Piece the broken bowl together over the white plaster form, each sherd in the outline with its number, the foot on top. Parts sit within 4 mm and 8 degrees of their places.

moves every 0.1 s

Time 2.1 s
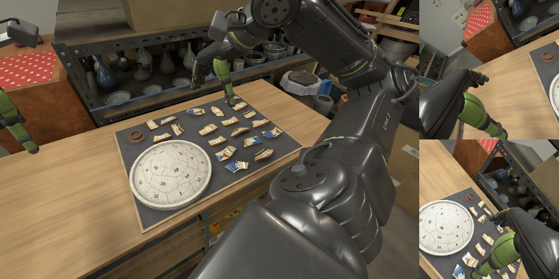C545 R504555343501600500427500568096t515488623i521606624m504606625r487607622l472604602e588544327 L413557310500600499574499432096t515512623i521394624m504394625r487393622l472396602e395531228 E452545

R500498498 L500499498
hold
Li501500500r500511501l500502501
Li502500500m501500500r500542494l502524507
Li502500500m502500500r502563467l506554496
Lr503551448l507561468
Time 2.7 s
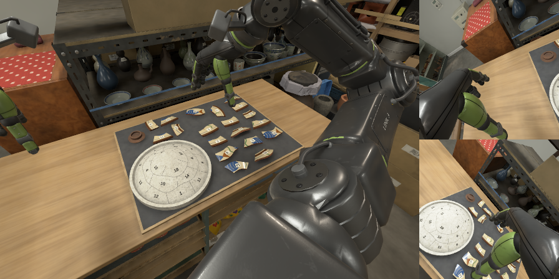C545 R504555343501600500427500568096t515488623i521606624m504606625r487607622l472604602e588544327 L413557310500600499574499432096t515512623i523395624m505394625r488437613l474423609e395531228 E452545

Ll505538455
Ll501511465
Ll500500486
Lr500499495l500499494
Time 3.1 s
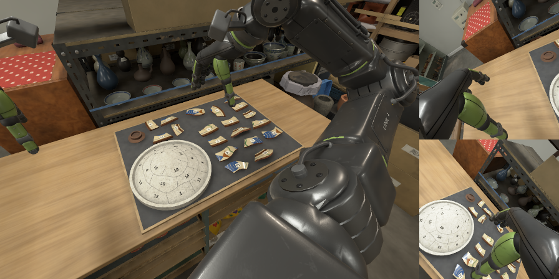C545 R504555343501600500427500568096t515488623i521606624m504606625r487607622l472604602e588544327 L413557310500600499574499432096t515512623i523394624m506394625r490461571l478462563e395531228 E452545

B500497497
B500489488
B499478476
B498468465
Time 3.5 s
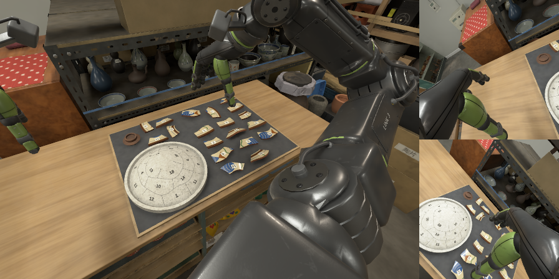C544 R504555344501600500427501568096t515488623i521606624m504606625r487607622l472604602e590544328 L413557310501600500574499432096t515512623i523394624m506394625r490460566l478461560e397531230 E452545

B497459456
B497452448
B497447443
B496445440
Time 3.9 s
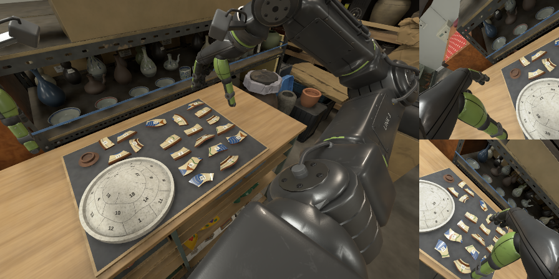C545 R504555343501600500427500568096t515488623i521606624m504606625r487607622l472604602e589543326 L413557310501600499574499432096t515512623i523394624m506394625r490460566l478461560e396530228 E452545

B496445440
R500499497 B496447442
B496453448
B497459455
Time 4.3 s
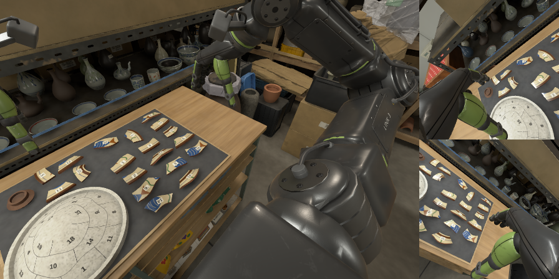C545 R504555343500600500427500568096t515488623i521606624m504606625r487607622l472604602e588543325 L413557309500600499574499432096t515512623i523394624m506394625r490460566l478461560e394530226 E452545

B498467464
B499477474
B499488486
B501494493
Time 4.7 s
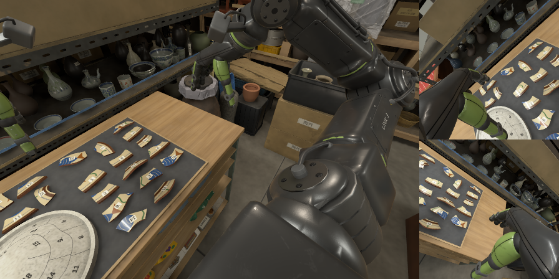C545 R503556343500600500427500568096t515488623i521606624m504606625r487607622l472604602e587544326 L412557309500600499574499432096t515512623i523394624m506394625r490460566l478461560e393531226 E452545

B505490489
B509480476
B513468463
B516458452
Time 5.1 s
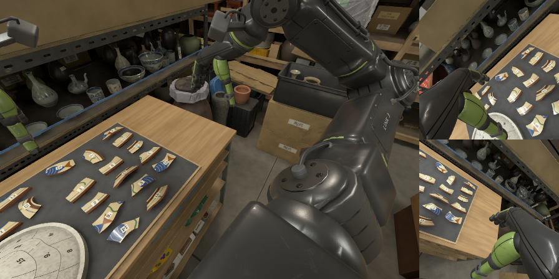C544 R504555344501600501427500568096t515488623i521606624m504606625r487607622l472604602e590544329 L413557311501600500574499432096t515512623i523394624m506394625r490460566l478461560e397531231 E452545

B519451445
B520447440
B520445438
B519447438
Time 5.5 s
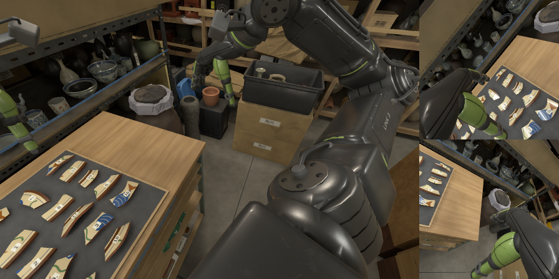C545 R504555343501600500427501568096t515488623i521606624m504606625r487607622l472604602e589543326 L413557310501600499574499432096t515512623i523394624m506394625r490460566l478461560e396530227 E452545

B518451442
B516456449
B513464459
B510474470
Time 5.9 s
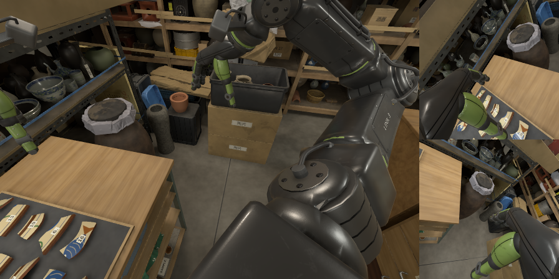C545 R504556343500600500427500568096t515488623i521606624m504606625r487607622l472604602e588543325 L413557309500600499574499432096t515512623i523394624m506394625r490460566l478461560e394530226 E452545

B507485482
hold
hold
hold
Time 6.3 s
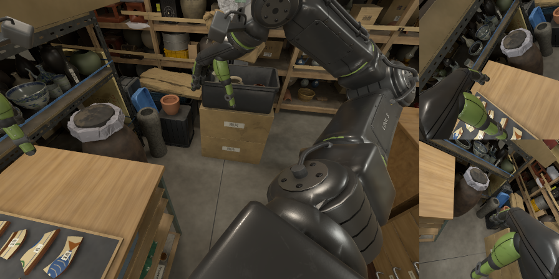C545 R504555342501600500427500568096t515488623i521606624m504606625r487607622l472604602e588544326 L412557309500600499574499432096t515512623i523394624m506394625r490460566l478461560e394531226 E452545

hold
hold
hold
hold
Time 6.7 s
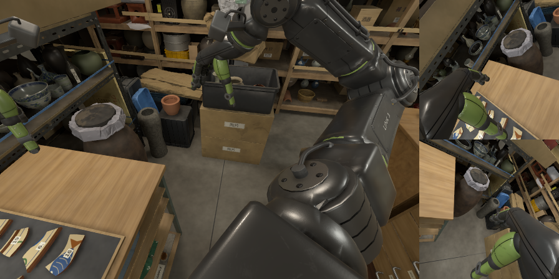C545 R504555344501600500427500568096t515488623i521606624m504606625r487607622l472604602e588544326 L413557310500600499574499432096t515512623i523394624m506394625r490460566l478461560e395531228 E452545

hold
hold
hold
E504500
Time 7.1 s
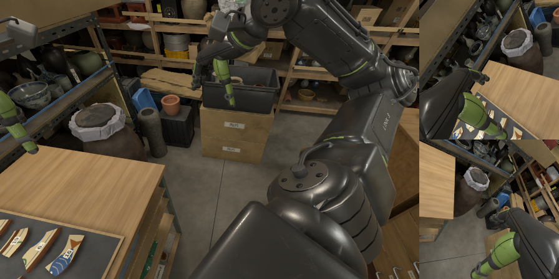C545 R504555343501600500427500568096t515488623i521606624m504606625r487607622l472604602e588544327 L413557310500600500574499432096t515512623i523394624m506394625r490460566l478461560e395531228 E452545

E519500
E545500
E576501
E606501
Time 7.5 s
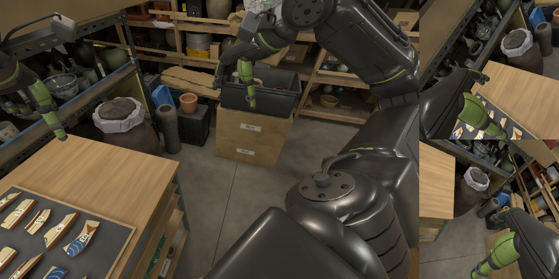C545 R522555342501600500438500579096t515488623i521606624m504606625r487607622l472604602e603544312 L427557322500600499562499422096t515512623i523394624m506394625r490460566l478461560e397531244 E461545

E631501
E651501
E662501
E664501
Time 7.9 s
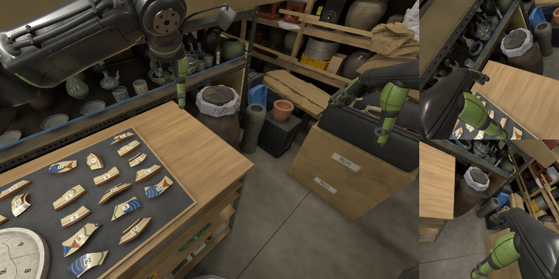C545 R585555309500600500494500600096t515488623i521606624m504606625r487607622l472604602e634543239 L495557348500600499507499400096t515512623i523394624m506394625r490460566l478461560e426530300 E496545

E659501
E645501
E624501
E596501
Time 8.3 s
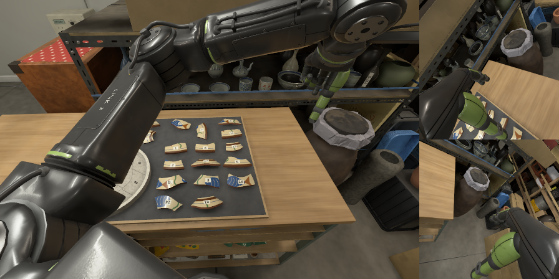C545 R618555243500600499555500583096t515488623i521606624m504606625r487607622l472604602e616543157 L570557327500600499445499416096t515512623i523394624m506394625r490460566l478461560e486530331 E533546

E564501
hold
hold
hold
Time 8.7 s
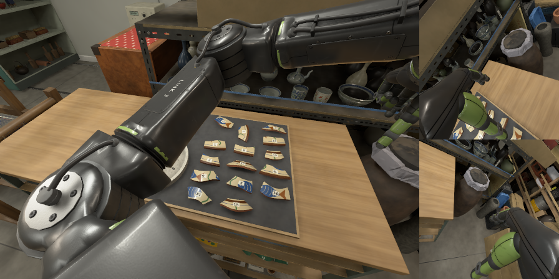C545 R619555217500600499572500570096t515488623i521606624m504606625r487607622l472604602e598543133 L591557310499600500429499430096t515512623i523394624m506394625r490460566l478461560e510530332 E545546

hold
hold
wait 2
L493500503t500489501i500515501m500512500
L485501506499500501500
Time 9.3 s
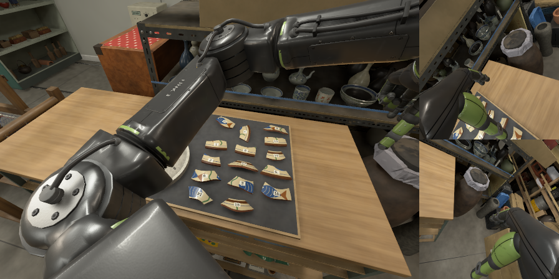C545 R619555216500600499572500569096t515488623i521606624m504606625r487607622l472604602e598543133 L590557310499600500428499430096t515510624i523399625m506397625r490460566l478461560e509530332 E546546

L472503512498500502500t500486501i501513500m500512500
L460505517498501502500t500488500i501504500m500512500
L451506522498501503500t500495500i500505500m500506500
L445507524498500503500t500495500i500505500m500505500e452509521
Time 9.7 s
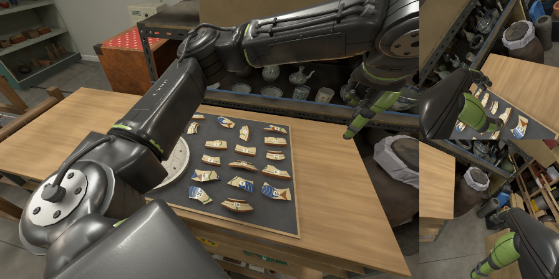C545 R619555216500600499572500569096t515488623i521606624m504606625r487607622l472604602e598543133 L575559316496600497428495431067t515494624i524412626m506413625r490460566l478461560e497534340 E546546

L442508525497500503500t500497500i500502500l500500499e446510519
L442508525497501503500t500487500i500504500m500506499r500500498l501500498e443512515
L443507525498501504500t500497500i500502500m500502500r500500499l500500499e443512510
Re501501501 L443508524498501504500t500491500i499506500m500506500r500500498l500500499e442512505
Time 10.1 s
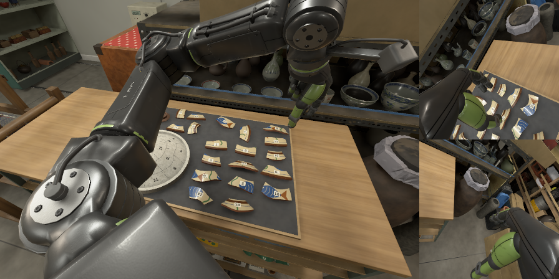C545 R620555216500600499572500569096t515488623i521606624m504606625r487607622l472604602e598544133 L551563327492599493427490432054t515486625i524417625m506417625r490460565l479461559e473539347 E546546

L443508525497500504500t500505500i500499500m500499501r500500501l500500501e440512500
Re499499499 L443508525497500503500e439511495
L443508524498501503500
L443507524498501503500
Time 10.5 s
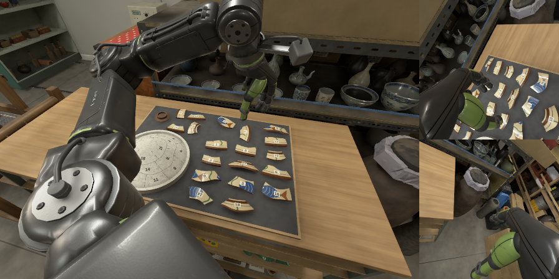C545 R620555216500600500572500569096t515488623i521606624m504606625r487607622l472604602e598543133 L527566338488599490427484433059t515490625i524416625m506416626r490460566l479461560e446544345 E546546

L443508525497501504500
L444508524497500504500
L444508524498500503500
L443508524498501503500
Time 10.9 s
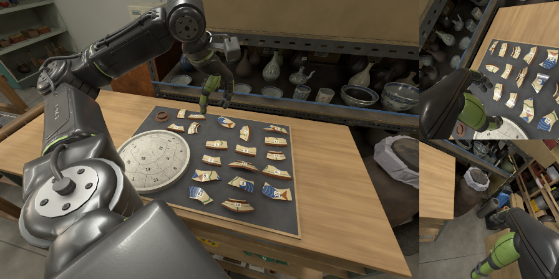C545 R620555216500600499572500569096t515488623i521606624m504606625r487607622l472604602e598544133 L503570348483598486428478434060t515491625i524416625m506416626r490460566l479461560e423547334 E546546

L444507524498501503500
L445508524498500504500
L445508525498500504500
L444508525497501503500e477502476
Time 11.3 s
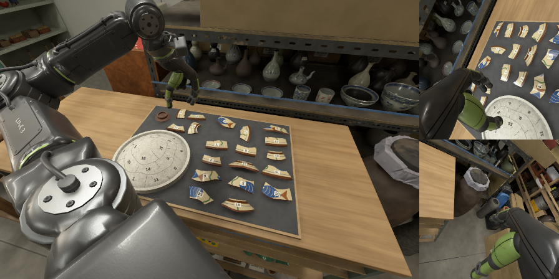C545 R620555216500600499572500569096t515488623i521606624m504606625r487607622l472604602e599544133 L479574359479596483429473435060t515491625i524416625m506416626r490460566l479461560e408547321 E546546

L444508524497501503500
L445508524498501503500
L445508525498501504500
L447508524498501504500
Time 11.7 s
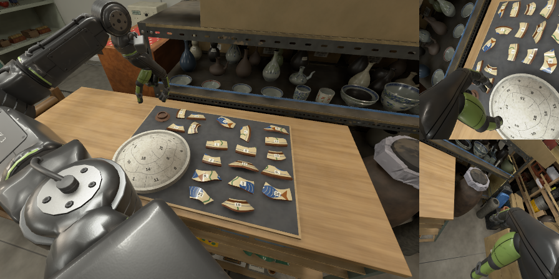C545 R620555216500600499572500569096t515488623i521606624m504606625r487607622l472604602e599544133 L454577370475595479429467437060t515491625i524416625m506416626r490460566l479461560e402548313 E546546

L451507522498501503500
L458505518498501503500
L471504513e501503502
Re499498499 L483502508500500502500
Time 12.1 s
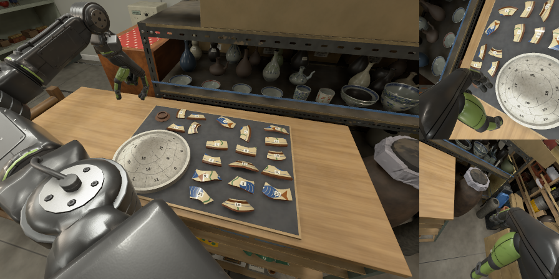C545 R620555216500600499572500569096t515488623i521606624m504606625r487607622l472604602e599544133 L436580378471593477430463439060t515491625i524416625m506416626r490460566l479461560e401547312 E546546

L493500504
L499499501500500501500
hold
hold
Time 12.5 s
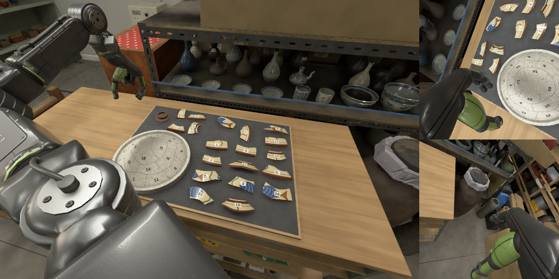C545 R620555216500600499572500569096t515488623i521606624m504606625r487607622l472604602e599543133 L434581379470593477430462439060t515491625i524416625m506416626r490460566l479461560e401548313 E546546

L501499499
hold
L504498499502498500500t500497500i500501500m500502499
L509496498504495500500t500492500i500504500m500505499r500500498l500500499
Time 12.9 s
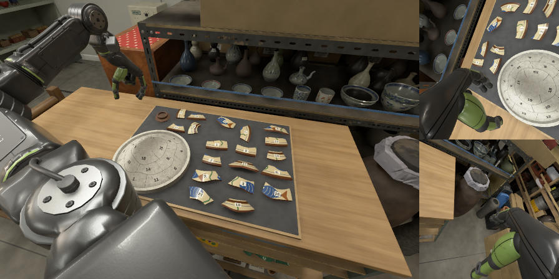C545 R620555216500600499572500569096t515488623i521606624m504606625r487607622l472604602e599543133 L435581379471593478432463437058t515490625i524416625m506417625r490460566l479461560e401548312 E546546

L520492496509489500500t500497500i500502500m500502500r499500500l501500500
L532488494515482499500t500492499i500505499m500505499r500500498l500500498
L543484492518476497500t500502500i500499500m500499500r500500501l500500501
L551482491517474495500t500503500i500499500
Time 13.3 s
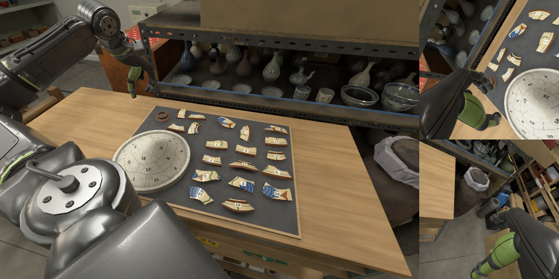C545 R620555216500600499572500569096t515488623i521606624m504606625r487607622l472604602e599543133 L450575377478597491452481414050t515485624i524419625m506420625r490460565l479461559e399548309 E546546

L555481491513473492500
L556481493507471490500
L556481494500470489500
L556482495493471490500
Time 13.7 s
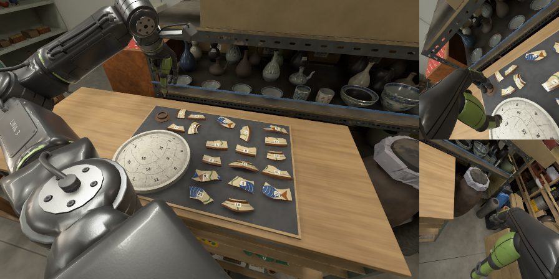C545 R620555216500600499572500569096t515488623i521606624m504606625r487607622l472604602e599543133 L474568373494600492490491401054t515488624i524418625m506419625r490460566l478461560e408547321 E546546

L551484496489475491500
L542486496488480494500
L534489496488485496500e539492524
L532490496488486496500e532482517
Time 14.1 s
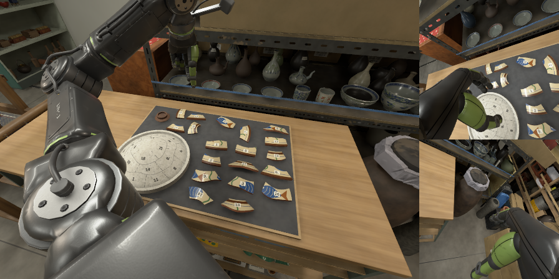C545 R620555216500600499572500569096t515488623i521606624m504606625r487607622l472604602e598543133 L492562371507596475516474405054t515488624i524418625m506419625r490460566l478461560e427546337 E546546

L531489497486485497500e529471512
L532489497483484497500e530467509
L528490498485485498500e527471506
L520493498489489499500e521481504
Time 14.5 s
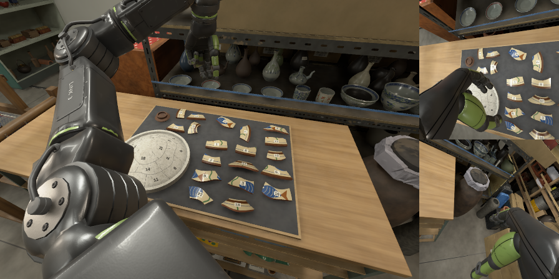C545 R620555216500600499572500569096t515488623i521606624m504606625r487607622l472604602e598544133 L505558369517589457536454419054t515488624i524418625m506419625r490460566l478461560e439534341 E546546

L512495498493493500500e513489502
hold
hold
hold
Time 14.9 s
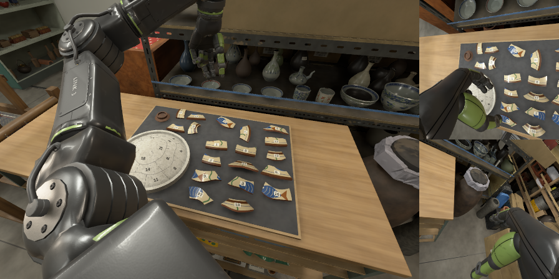C545 R620555216500600499572500569096t515488623i521606624m504606625r487607622l472604602e598543133 L507557369519587454539450422054t515488624i524418625m506419625r490460566l478461560e443531342 E546546

hold
hold
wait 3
B498503495
B493511482
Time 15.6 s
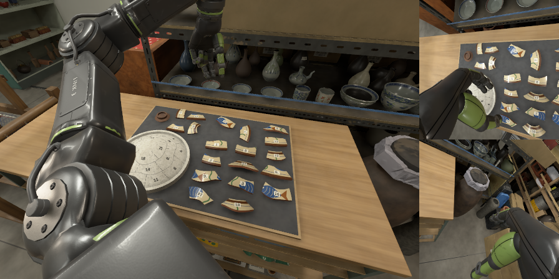C545 R620555216500600499572501569096t515488623i521606624m504606625r487607622l472604602e598543133 L507557369519587454539451422054t515488624i524418625m506419625r490460566l478461560e442531342 E546546

B487522464
B482531449
B479536441
B478537441
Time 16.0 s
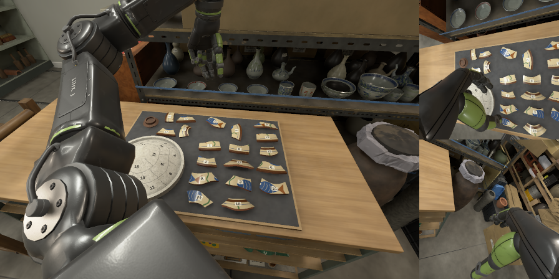C545 R619555216500600499572500569096t515488623i521606624m504606625r487607622l472604602e597543133 L506557369519587454539451422054t515488624i524418625m506419625r490460566l478461560e441532342 E546546

L501499500 B481532448
B487523462
B494511480
hold
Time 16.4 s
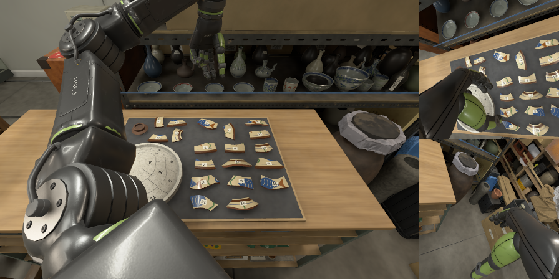C545 R620554216501600499572500569096t515488623i521606624m504606625r487607622l472604602e600543132 L508557369519587454539450422054t515488624i524418625m506419625r490460566l478461560e446531341 E546546

L505499499500500500500
hold
hold
hold
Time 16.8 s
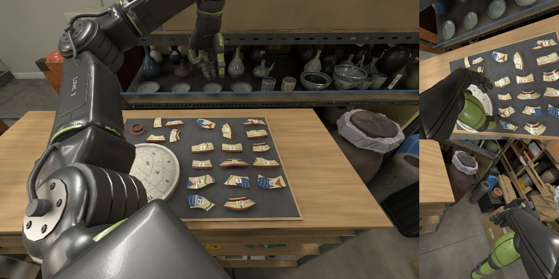C545 R620555216500600499572500569096t515488623i521606624m504606625r487607622l472604602e597543133 L507557369519587454539450422054t515488624i524418625m506419625r490460566l478461560e442531342 E546546

hold
hold
L501499499
hold
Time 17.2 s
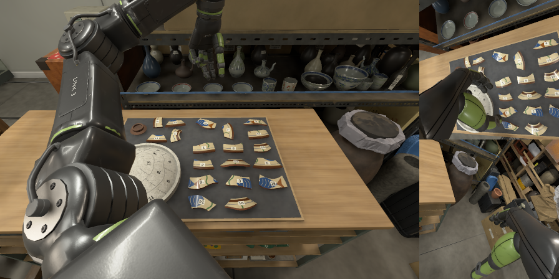C545 R620555216500600499572500569096t515488623i521606624m504606625r487607622l472604602e598543133 L507557369519587454539450422054t515488624i524418625m506419625r490460566l478461560e443531341 E546546

L500499499t500502500i500498500m500498500
L502502500501501500500
L505507502502501501500
L513515506505503502500e507496501
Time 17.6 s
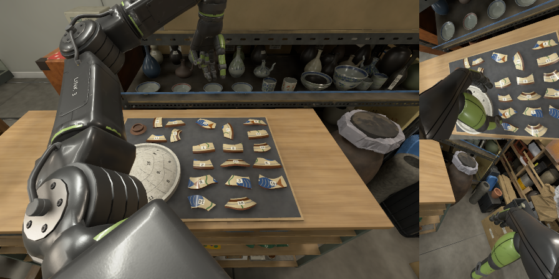C545 R620555216500600499572500569096t515488623i521606624m504606625r487607622l472604602e598543133 L508559370518587455538451421058t515489624i524417625m506417625r490460566l478461560e444532342 E546546

L522523509507505503500e511496502
L530530512509506503500
L534536514509506503500
L536539516509505503500
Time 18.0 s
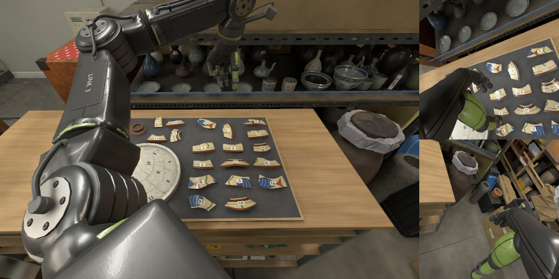C545 R620555216500600499572500569096t515488623i521606624m504606625r487607622l472604602e598543133 L520572375511593464533463413058t515490624i524417625m506417625r490460566l478461560e452532344 E546546

L536539516510505503500
L536540516510506502500
L535540515510506502500
L534540515510505502500
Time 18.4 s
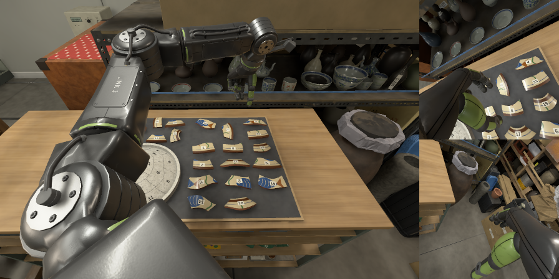C545 R620555216500600499572500569096t515488623i521606624m504606625r487607622l472604602e598543132 L535589382504597477527476407058t515490624i524417625m506417625r490460566l478461560e466536346 E546546

L534541515510505501500
L533541515510506501500
L533543514510506501500
L529541513510506501500e533519495
